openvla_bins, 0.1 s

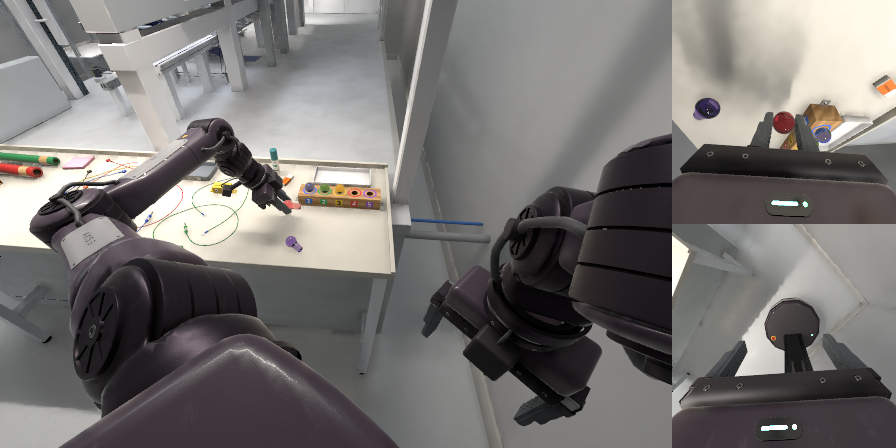R 159 164 322, 0 72 70, 64 53 -55, 110. L -144 -56 812, 46 46 76, -11 -82 57, 30. Camera 584, 0 -72 -70

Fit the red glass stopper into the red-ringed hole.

128 128 128 128 128 128 255 134 124 128 138 130 139 0
